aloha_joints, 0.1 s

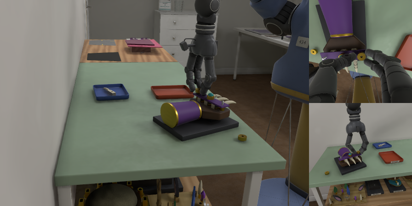R joints 133 14 -131 108 -51 32 -83, 718 -20 923, 0 0 -100, -14 -99 0, 23, tips 0 -23 177, 15 22 179, -15 21 178. Torso joints 511. Camera 1366 749 1225, -49 -80 -34, -86 51 3
[2.330, 0.247, -2.284, 1.883, -0.896, 0.553, -1.442, 0.15, 0.000, -0.023, 0.177, 0.015, 0.022, 0.179, -0.015, 0.021, 0.178, 0.511]

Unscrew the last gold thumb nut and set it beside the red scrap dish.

[2.295, 0.273, -2.235, 1.874, -0.959, 0.538, -1.032, 0.16, 0.000, -0.024, 0.177, 0.015, 0.022, 0.179, -0.015, 0.021, 0.178, 0.511]
